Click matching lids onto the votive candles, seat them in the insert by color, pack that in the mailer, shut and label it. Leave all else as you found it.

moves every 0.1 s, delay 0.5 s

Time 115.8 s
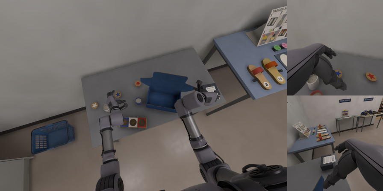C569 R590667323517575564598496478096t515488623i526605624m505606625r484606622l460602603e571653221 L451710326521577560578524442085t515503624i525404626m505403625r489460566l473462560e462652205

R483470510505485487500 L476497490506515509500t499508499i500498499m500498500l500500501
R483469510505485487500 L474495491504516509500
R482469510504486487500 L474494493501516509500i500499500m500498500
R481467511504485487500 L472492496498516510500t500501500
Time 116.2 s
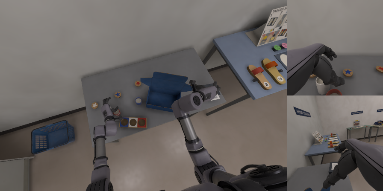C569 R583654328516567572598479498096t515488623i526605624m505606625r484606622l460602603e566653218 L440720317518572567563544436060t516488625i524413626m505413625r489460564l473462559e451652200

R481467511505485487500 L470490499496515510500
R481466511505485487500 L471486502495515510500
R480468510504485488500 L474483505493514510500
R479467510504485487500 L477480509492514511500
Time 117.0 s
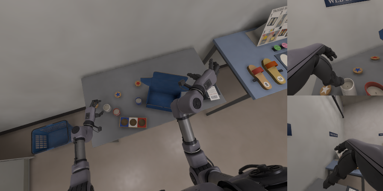C569 R567628337507554584576443531096t515488623i526605624m505606625r484606622l460602603e561653219 L419714311528576558516556419068t515495624i524411626m505412625r489460566l473463560e434650201

R479469509505485487500 L491469518488511511500
R480471508505486487500 L491467516487510511500
R480472508504486487500 L490463515486508511500
R480475507503485487500 L487462512486505510500
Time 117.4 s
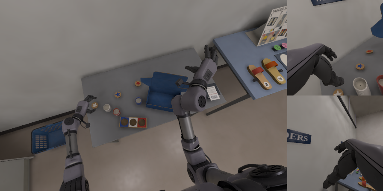C569 R559614341498549587556428541096t515488623i526605624m505606625r484606622l460602603e559653224 L411705315526587542492545411068t515494624i524412626m505412625r489460566l473463560e430647208

R480475506504485487500 L485461509485503511500
R479476505504485487500 L484467505487500510500
R480478505504485487500 L486478501490497508500
R480480504504485486500 L491489499494497505500
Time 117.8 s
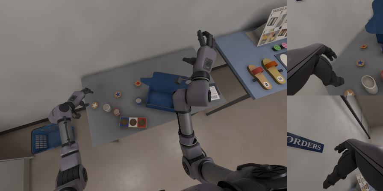C569 R549601345489544589533417546096t515488623i526605624m505606625r484606622l460602603e553653231 L407692321517596523474527407068t515494624i524412626m505412625r489460566l473463560e429643220

R481481504504485486500 L496495499497498502500
R480482503503485487500
R480483503503485487500
R481483503504485487500
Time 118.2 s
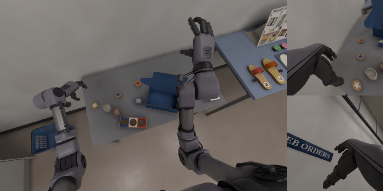C569 R540591348478543588507411545096t515488623i526605624m505606625r484606622l460602603e553651241 L400678324503600504469505405068t515494624i524412626m505412625r489460566l473463560e428638231

R481484503504485487500 L500501500
R481484503504485487500
R480484503503485487500
R483486503503487488500
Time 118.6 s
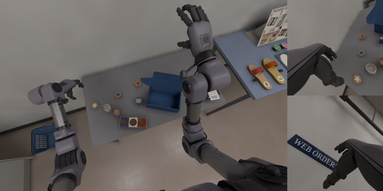C569 R532583349468543584481410539096t515488623i526605624m505606625r484606622l460602603e559648253 L398676323500600500472500404068t515494624i524412626m505412625r489460566l473463560e428637232

R486489503502489490500
R491493502501493494500
hold
R499500500500499499500 L500500500
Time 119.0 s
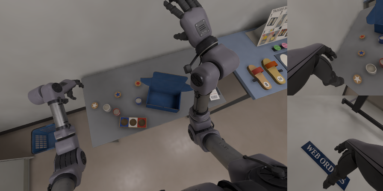C569 R523576350459545580457414527096t515488623i526605624m505606625r484606622l460602603e566642266 L398676323500600500471500404068t515494624i524412626m505412625r489460566l473463560e428637232

R500501500
hold
R500501500 L500501500
R500505500e501505499 L500504500e500504500
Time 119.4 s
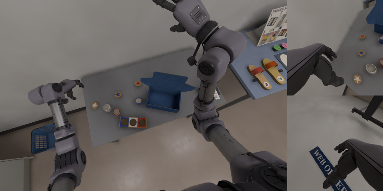C569 R518572351455548575444419518096t515488623i526605624m505606625r484606622l460602603e567638273 L398676323500600500471500404068t515494624i524412626m505412625r489460566l473463560e429637232

R500510500e501510500 L500509500e500510500
R501515500e501515500 L500515500e500516500
R500518500e500519500 L500519500e500519500
R500523500e501522498 L500523500e500521500
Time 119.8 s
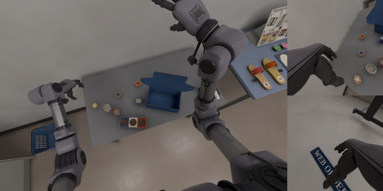C569 R518572351455548575444419518096t515488623i526605624m505606625r484606622l460602603e567638274 L398676323500600500471500404068t515494624i524412626m505412625r489460566l473463560e429637232

R500527500e501525495 L500527500e500522500
R500524500e501523497 L500525500e500522500
R500522500e500522499 L500522500e500522500
R500520500e500521500 L500520500e500522500
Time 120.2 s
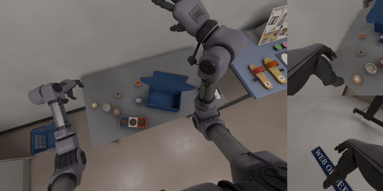C569 R518572351455548575444419518096t515488623i526605624m505606625r484606622l460602603e568639273 L398676323500600500471500404068t515494624i524412626m505412625r489460566l473463560e429638232

R500522500e500522500 L500521500e500522500
R500522500e500522500 L500522500e500522500
R500521500e500522500 L500521500e500522500
R500521500e500522500 L500522500e500521500
